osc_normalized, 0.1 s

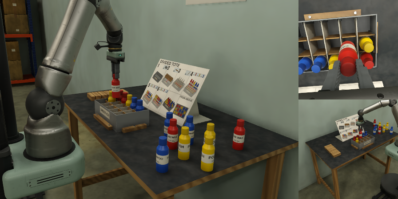R 434 333 220, 0 0 -100, 0 100 0, 26. Base. Camera -97 -867 482, 50 82 -28, 86 -52 1

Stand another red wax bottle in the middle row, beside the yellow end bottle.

[0.001, 0.004, -0.028, 0.000, 0.000, 0.000, 1.00, 0.000, 0.000, 0.000]
